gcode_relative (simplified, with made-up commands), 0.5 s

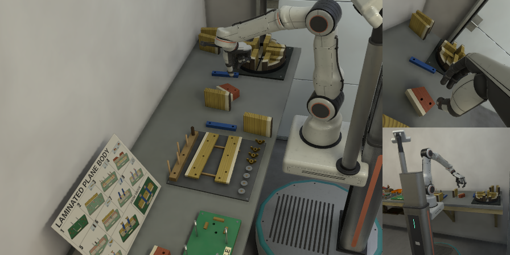R 492 -231 1014, 0 -2 -100, -6 -100 2, 35, tips 21 38 176, 34 95 178, 9 95 178, -14 57 94, -30 55 85. Base. Camera 55 1338 2164, 30 -67 -68, -94 -32 -9

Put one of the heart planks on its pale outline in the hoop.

G91 G1 X42.6 Y87.7 Z-3.9 A0.2 B-0.2 C-1.0 S35.0
